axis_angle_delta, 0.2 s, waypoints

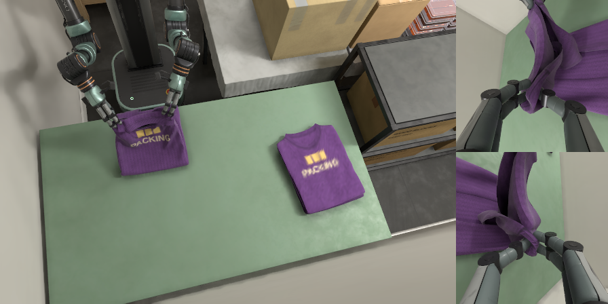R 659 -108 209, 66 37 -65, 70 1 71, 3, tips 0 -10 144, 12 9 145, -12 11 146. L 652 79 209, 63 -48 -61, -70 -1 -72, 3, tips 0 11 144, 12 -9 146, -12 -11 146. Base. Camera 1227 83 1364, -30 15 -94, 23 97 8

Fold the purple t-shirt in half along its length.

right position: -0.7 0.0 0.3; rotation: 0.33 -0.85 0.41 2.4; gripper: 0.0; thumb: 0.0 0.2 -0.1; index: 0.0 -0.2 -0.1; middle: 0.0 -0.3 -0.1
left position: -0.7 0.0 0.2; rotation: -0.37 -0.77 -0.52 2.5; gripper: 0.0; thumb: 0.0 -0.2 -0.1; index: 0.0 0.1 -0.1; middle: 0.0 0.3 -0.1
base: 0.0 0.0 0.0
